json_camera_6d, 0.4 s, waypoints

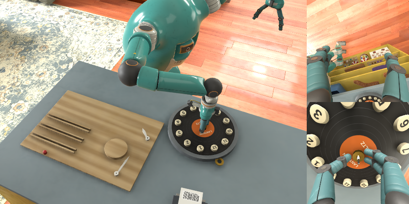R 213 102 1164, 0 66 76, 34 -71 62, 30, tips 0 -24 145, 12 23 146, -12 23 146. L 599 -420 1429, 0 66 76, 68 55 -49, 126, tips 0 75 145, 12 -74 147, -12 -74 146. Base. Camera 986, 0 -66 -75
{"right": {"position": [0.213, 0.102, 1.164], "rotation": [-0.941, -0.255, 0.223, 0.339, -0.711, 0.616], "gripper": 0.030, "thumb": [0.000, -0.024, 0.145], "index": [0.012, 0.023, 0.146], "middle": [-0.012, 0.023, 0.146]}, "left": {"position": [0.599, -0.420, 1.429], "rotation": [0.737, -0.513, 0.441, 0.676, 0.554, -0.486], "gripper": 0.126, "thumb": [0.000, 0.075, 0.145], "index": [0.012, -0.074, 0.147], "middle": [-0.012, -0.074, 0.146]}, "base": [0.000, 0.000, 0.000]}

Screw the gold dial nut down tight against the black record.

{"right": {"position": [0.213, 0.103, 1.165], "rotation": [-0.940, -0.258, 0.225, 0.342, -0.708, 0.617], "gripper": 0.018, "thumb": [0.000, -0.014, 0.143], "index": [0.012, 0.016, 0.145], "middle": [-0.012, 0.016, 0.145]}, "left": {"position": [0.599, -0.420, 1.429], "rotation": [0.737, -0.513, 0.440, 0.676, 0.555, -0.485], "gripper": 0.126, "thumb": [0.000, 0.075, 0.145], "index": [0.012, -0.073, 0.146], "middle": [-0.012, -0.074, 0.146]}, "base": [0.000, 0.000, 0.000]}
